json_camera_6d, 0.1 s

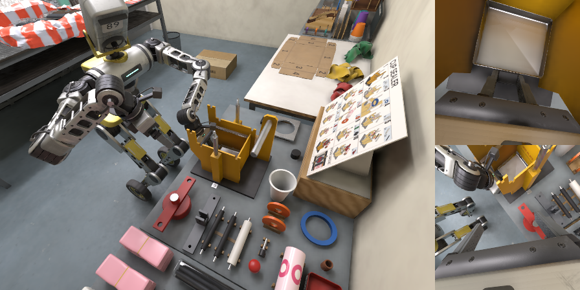R -186 -36 671, 34 44 83, 61 57 -55, 110. L -28 39 935, 46 74 50, -45 68 -59, 39. Base. Camera 749, -5 -67 -74
{"right": {"position": [-0.186, -0.036, 0.671], "rotation": [0.715, -0.694, 0.078, 0.613, 0.570, -0.547], "gripper": 0.110}, "left": {"position": [-0.028, 0.039, 0.935], "rotation": [0.767, -0.046, -0.640, -0.448, 0.676, -0.585], "gripper": 0.039}, "base": [0.000, 0.000, 0.000]}

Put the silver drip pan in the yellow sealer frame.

{"right": {"position": [-0.186, -0.036, 0.671], "rotation": [0.716, -0.694, 0.078, 0.613, 0.570, -0.547], "gripper": 0.110}, "left": {"position": [-0.027, 0.041, 0.935], "rotation": [0.768, -0.050, -0.639, -0.447, 0.672, -0.590], "gripper": 0.052}, "base": [0.000, 0.000, 0.000]}
